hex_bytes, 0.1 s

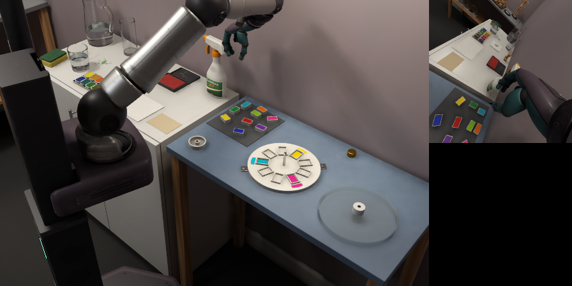R 66 773 1442, 0 100 0, -73 0 68, 31, tips 15 24 124, 24 70 125, 6 70 125, -10 40 66, -21 39 60. Base. Camera 1006, 0 62 78, 100 0 0

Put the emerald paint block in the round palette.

7FD7FE86B800800800AC1800800800800800800800800800800800800800800800800800800
